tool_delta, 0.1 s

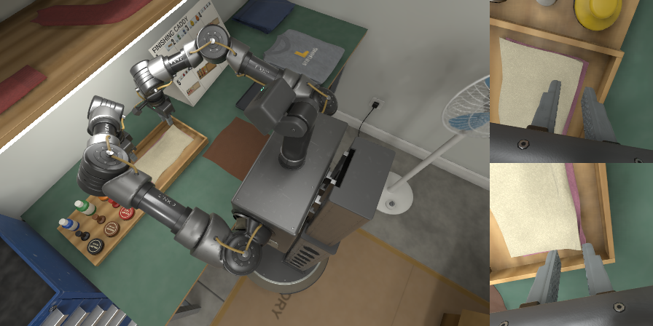R -360 865 648, 0 100 0, -82 0 57, 26. L -478 865 480, 0 100 0, -82 0 57, 25. Base. Camera 958, -4 89 45, 100 4 0

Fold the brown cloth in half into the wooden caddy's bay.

R498496500500500500500 L496494499500500500503 B500500500
